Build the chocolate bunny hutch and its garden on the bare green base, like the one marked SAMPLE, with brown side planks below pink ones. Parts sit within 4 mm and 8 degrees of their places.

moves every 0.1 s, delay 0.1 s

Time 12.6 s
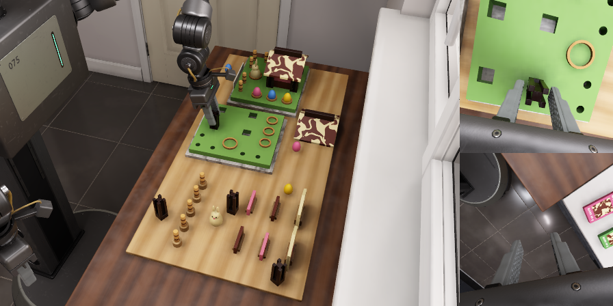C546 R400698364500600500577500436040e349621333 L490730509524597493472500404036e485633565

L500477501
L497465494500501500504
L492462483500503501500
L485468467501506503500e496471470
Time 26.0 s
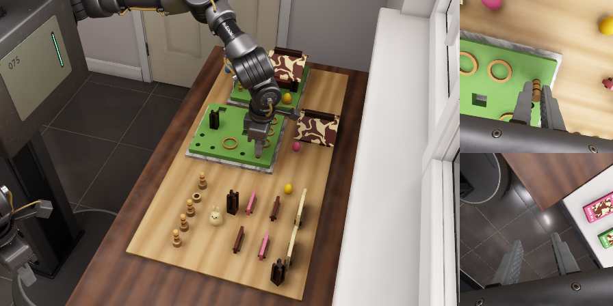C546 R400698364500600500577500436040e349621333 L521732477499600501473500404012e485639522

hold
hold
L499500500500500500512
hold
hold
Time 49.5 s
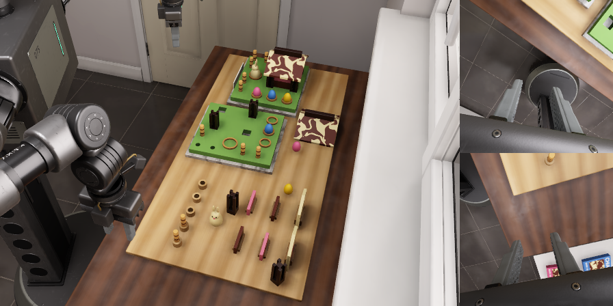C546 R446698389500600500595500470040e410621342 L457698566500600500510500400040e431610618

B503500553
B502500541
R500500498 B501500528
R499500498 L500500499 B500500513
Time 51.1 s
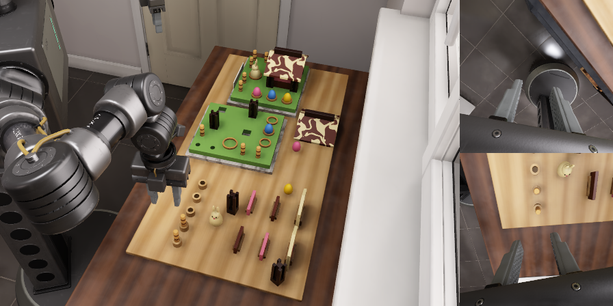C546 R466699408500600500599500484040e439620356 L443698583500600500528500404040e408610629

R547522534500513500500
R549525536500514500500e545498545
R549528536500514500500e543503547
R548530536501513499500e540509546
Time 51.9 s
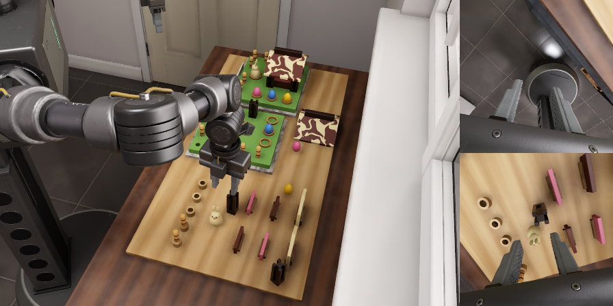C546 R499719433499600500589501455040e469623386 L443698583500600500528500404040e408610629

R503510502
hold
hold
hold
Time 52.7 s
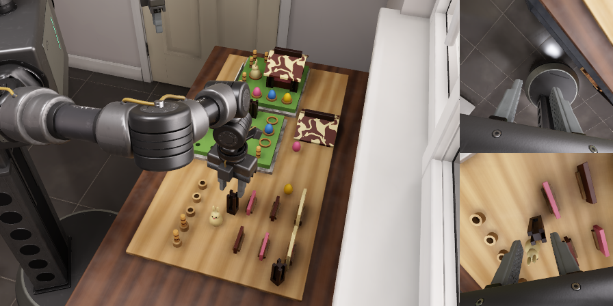C546 R502724435500600500588500453040e472629388 L443698583500600500528500404040e408610629

R501523500
R500521500
R500515500500500500482
hold
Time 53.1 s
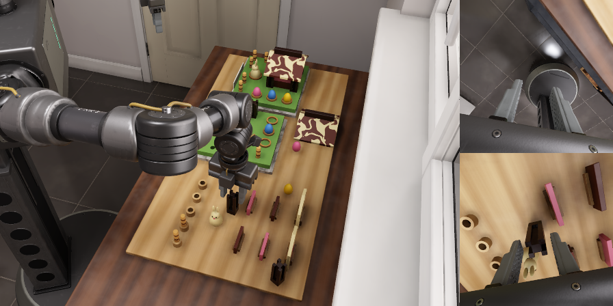C546 R502732435500600500590500456040e474633389 L443698583500600500528500404040e408610629

R499502500
hold
R500499500
R500494500500500500497
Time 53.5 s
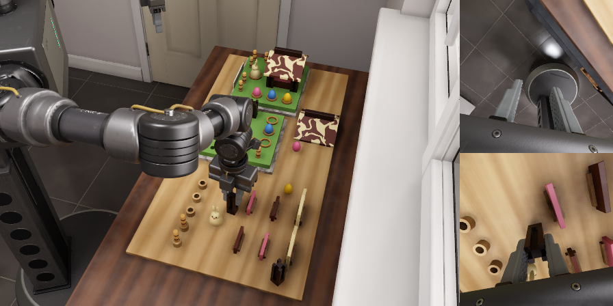C546 R502733435500600500590500456024e474634390 L443698583500600500528500404040e408610629

R500487501
R499476505
R499467512
R498459527500498500500
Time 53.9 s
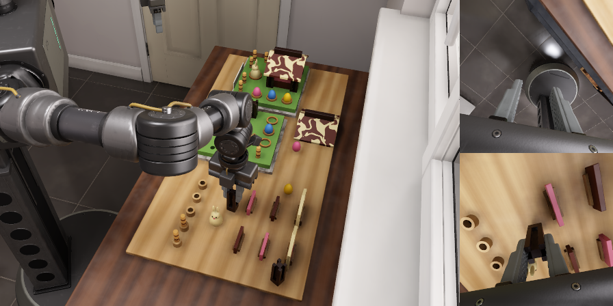C546 R502729436500600500590500456024e473632389 L443698583500600500528500404040e408610629

R497457542e504471530
R496461555500497500500e507472541
R495468561500497500500e508476548
R495475565500496500500
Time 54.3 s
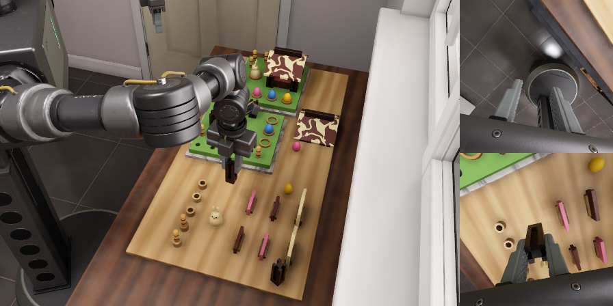C546 R501714449500600500591500458024e474622399 L443698583500600500528500404040e408610629

R495480565500496500500
R494486567500496501500
R494490568500496500500
R494495569500496500500
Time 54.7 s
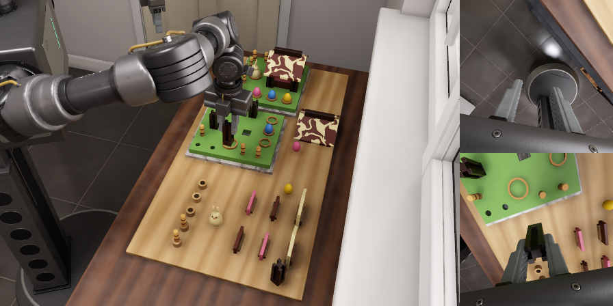C546 R499705474500600500593500463024e477616420 L443698583500600500528500404040e408610629

R495499569501496500500
R495505568501497500500
R495511567501497500500
R494520564500496500500
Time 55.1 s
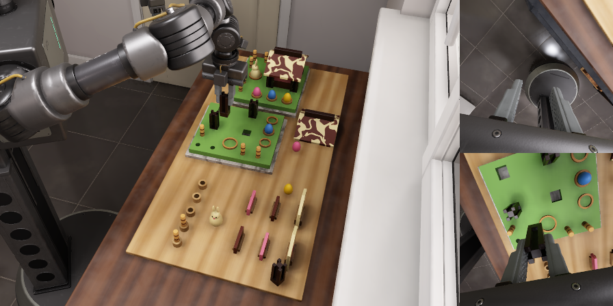C546 R497704501500600500595500467024e477618445 L443698583500600500528500404040e408610629

R495528559
R496537545500497499500
R498540531
R499534515
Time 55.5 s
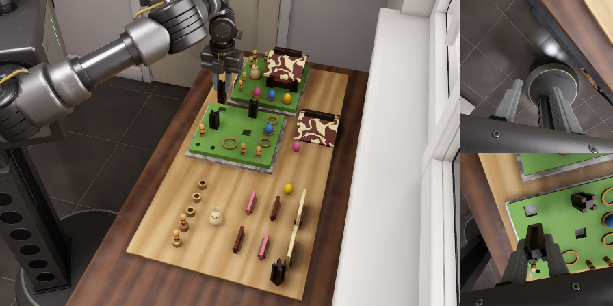C546 R495714524499600499596501471024e473627469 L443698583500600500528500404040e408610629

R501524505
R501512500
hold
hold
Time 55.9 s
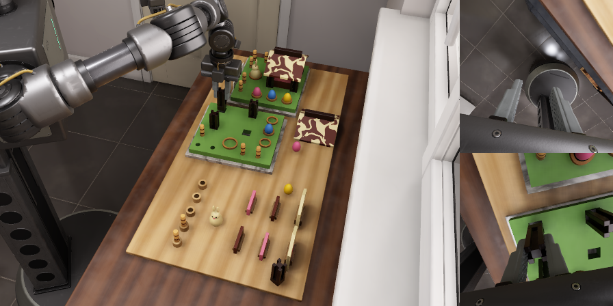C546 R495725528500600500596500472024e472634474 L443698583500600500528500404040e408610629

hold
R500502500
R500505500
R500509500
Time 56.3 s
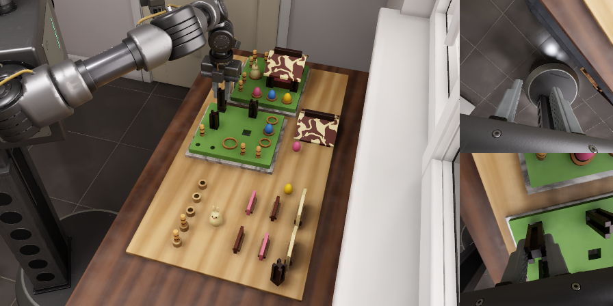C546 R495725528500600500596500472024e472634474 L443698583500600500528500404040e408610629

R500510500
R500511500
R500509500
R500506500
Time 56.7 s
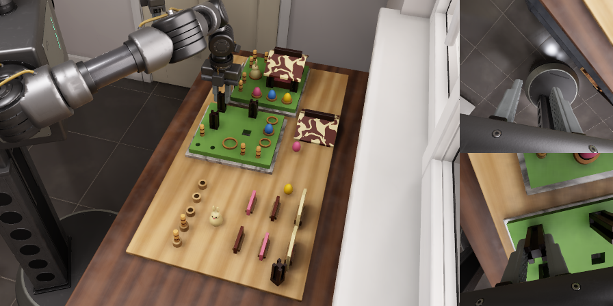C546 R495729528500600500596500472024e473637475 L443698583500600500528500404040e408610629

hold
hold
hold
R500500500501499500511
hold
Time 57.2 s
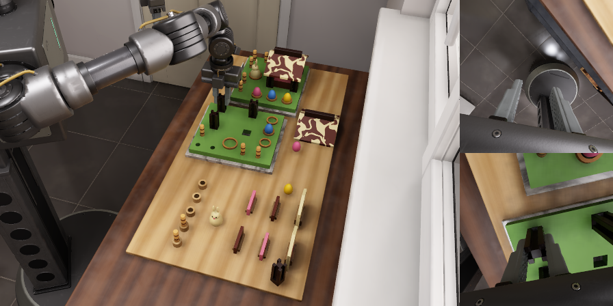C546 R495730528500600500596500472024e473638475 L443698583500600500528500404040e408610629

R500500500500500500500
hold
hold
hold
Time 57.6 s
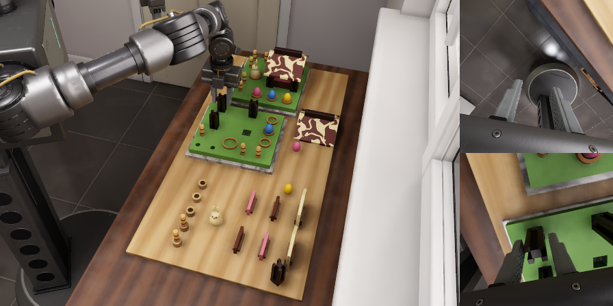C546 R495730528500600500596500473035e473638475 L443698583500600500528500404040e408610629

R500492499
R500477499
R502466493500501500505e499472490
R504465483
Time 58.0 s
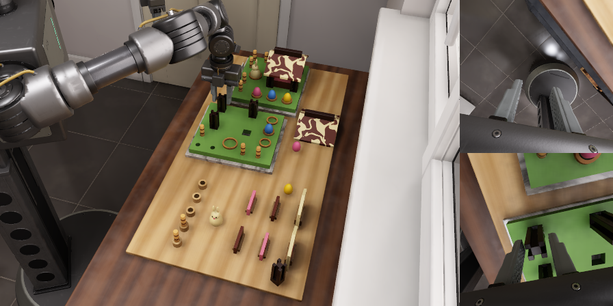C546 R495727528500600500596500472035e473636474 L443698583500600500528500404040e408610629

R507472466500503500500
R511479450500505500500
R515485438500506500500
R516490433500506500500
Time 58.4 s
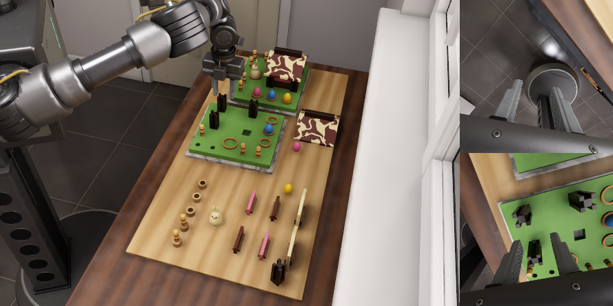C546 R497716517501600500595499469040e475626462 L443698583500600500528500404040e408610629

R515493433500506501500
R514495434500506500500
R514496435500506500500
R515497434500507500500
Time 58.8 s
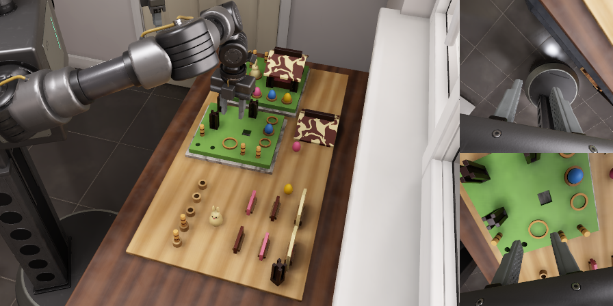C546 R503712492500600500592500461040e480622438 L443698583500600500528500404040e408610629

R515499433500507501500
R515500433500506501500e493497449
R515501434499506500500
R515501434499506500500
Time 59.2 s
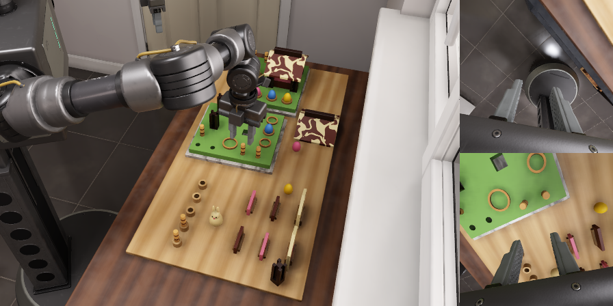C546 R509712466500600501589500454040e479622416 L443698583500600500528500404040e408610629

R515502434499507500500
R515503434500507500500
R515504434500507500500
R515505434500506500500
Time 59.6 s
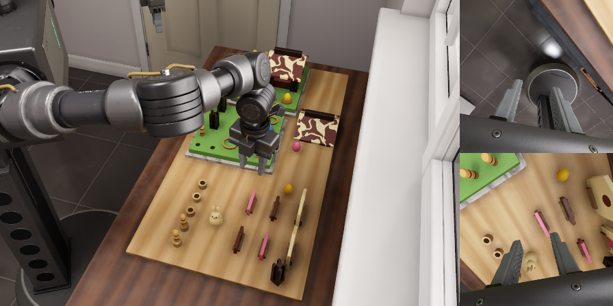C546 R515713441500600500584500446040e475623399 L443698583500600500528500404040e408610629

R515506434500506500500
R515507435499506500500
R515508434499506500500e490506479
R515510435499506500500e493512482
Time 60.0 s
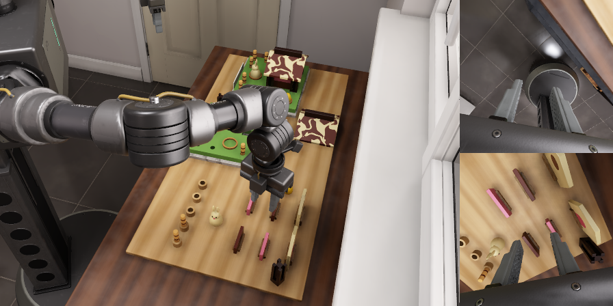C546 R521715415500600501579501439040e470626386 L443698583500600500528500404040e408610629

R514511439500506499500e496518484
R512514446500505500500e498517490
R509515459500504500500e501515496
R506514474499503500500e502513499
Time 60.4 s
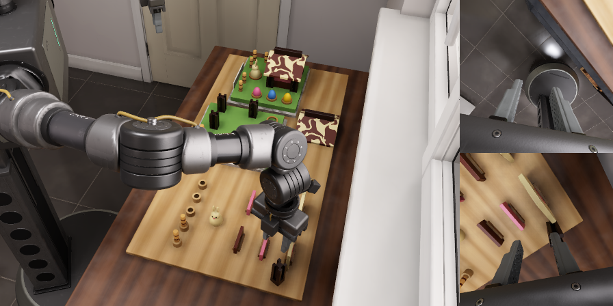C546 R526719391500600501574501433040e468632380 L443698583500600500528500404040e408610629

R503510488
hold
hold
hold
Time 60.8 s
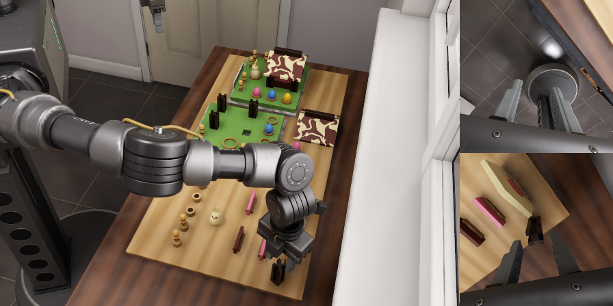C546 R528723384500600500573500431040e469635380 L443698583500600500528500404040e408610629

hold
R500504501500502500500
R500510502500504500500
R499519502500504500500
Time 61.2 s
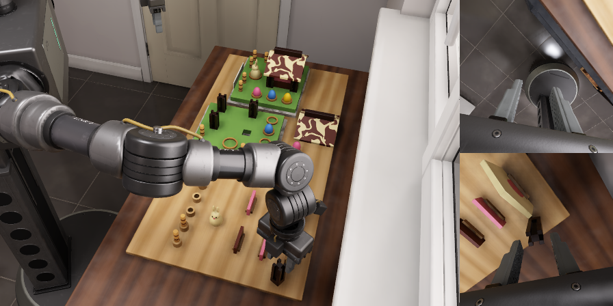C546 R528724384500600500572500430040e469635380 L443698583500600500528500404040e408610629

R499523501
R500521500e501517497
R500515500500500500482e501515498
R500508500
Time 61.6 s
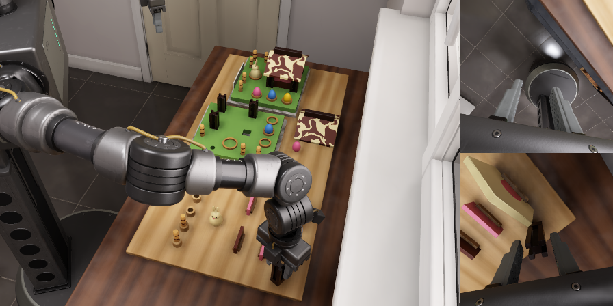C546 R528732385500600500570500428040e470640380 L443698583500600500528500404040e408610629

hold
hold
R500498500
R500493500500500499497
